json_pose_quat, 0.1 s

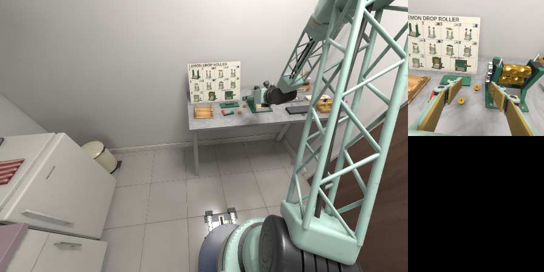R 878 -238 136, 79 5 -61, 0 -100 -8, 88. Base. Camera 57 200 742, 64 -8 -76, -12 -99 0
{"arm": {"position": [0.878, -0.238, 0.136], "rotation": [0.036, -0.898, 0.017, -0.438], "gripper": 0.088}, "base": [0.000, 0.000, 0.000]}

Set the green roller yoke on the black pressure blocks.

{"arm": {"position": [0.893, -0.195, 0.113], "rotation": [0.034, -0.897, 0.005, -0.441]}}
